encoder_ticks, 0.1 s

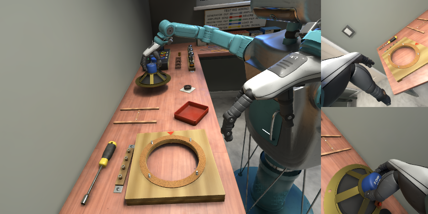R joints 120 77 -90 101 81 -71 26, 561 -428 977, 0 0 -100, 100 -1 0, 46, tips 15 16 124, 22 77 125, 4 77 125. L joints 152 76 -86 133 101 -98 58, 390 291 1090, 0 0 -100, -100 0 0, 96, tips 15 12 123, 21 -106 124, 4 -106 125. Torso joints 177. Base. Camera 575 529 1310, -3 -85 -53, -99 10 -10
3419,2928,1025,3199,2969,1240,2339,46,15,16,124,22,77,125,4,77,125,3773,2911,1067,3566,3198,933,2714,96,15,12,123,21,-106,124,4,-106,125,177,0,0,2048

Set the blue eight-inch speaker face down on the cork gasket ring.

3420,2883,1042,3267,2940,1203,2451,31,19,57,110,20,49,118,5,61,121,3773,2912,1067,3567,3198,933,2713,96,15,12,123,21,-106,124,4,-106,125,177,0,0,2048
